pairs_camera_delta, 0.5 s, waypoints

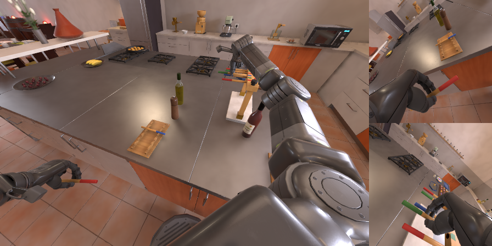R 295 -313 764, 8 58 81, 37 -77 52, 7, tips 14 35 124, 24 57 126, 6 58 125, -10 43 56, -22 42 51. L -403 208 446, 0 71 71, -4 71 -71, 7, tips 15 -36 124, 24 -58 125, 6 -58 125, -10 -43 55, -22 -42 51. Base. Head -28 45. Camera 604, 0 -71 -71

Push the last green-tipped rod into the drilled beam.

R: position x=-1 y=+15 z=+15 rotation rx=+0.7 ry=+1.1 rz=+0.6 grip=-7 thumb thumb_x=+2 thumb_y=+13 thumb_z=-5 index index_x=-1 index_y=-7 index_z=-2 middle middle_x=-1 middle_y=-6 middle_z=-3 ring ring_x=+0 ring_y=+0 ring_z=+0 little little_x=+0 little_y=+0 little_z=+0 | L: position x=+0 y=+0 z=+0 rotation rx=+0.0 ry=+0.0 rz=+0.0 grip=-7 thumb thumb_x=+1 thumb_y=-12 thumb_z=-4 index index_x=+0 index_y=+6 index_z=-2 middle middle_x=-1 middle_y=+6 middle_z=-3 ring ring_x=+0 ring_y=+1 ring_z=+1 little little_x=+0 little_y=+0 little_z=+0 | base forward=+0 left=+0 turn_left=+0.0 | head pan=+0.1 tilt=+0.0
